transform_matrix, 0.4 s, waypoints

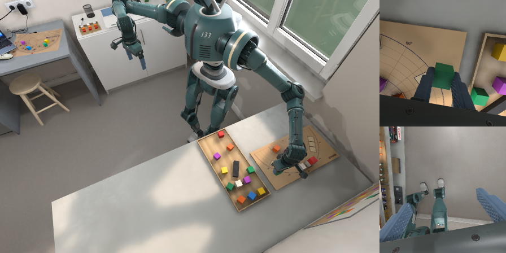R 348 -229 355, 0 0 -100, 0 -100 0, 110. L 210 650 78, 0 0 -100, 90 -44 0, 29. Base. Camera 763 606 1050, -37 -40 -83, -70 72 -3
right matrix: 1.000 0.000 0.000 0.348 0.000 -1.000 0.002 -0.229 0.000 -0.002 -1.000 0.355; gripper: 0.110
left matrix: 0.445 0.896 0.005 0.210 0.896 -0.445 -0.001 0.650 0.001 0.005 -1.000 0.078; gripper: 0.029
base: 0.000 0.000 0.000

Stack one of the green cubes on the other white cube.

left matrix: 0.382 0.924 -0.005 0.130 0.924 -0.382 0.000 0.700 -0.002 -0.004 -1.000 0.085; gripper: 0.019
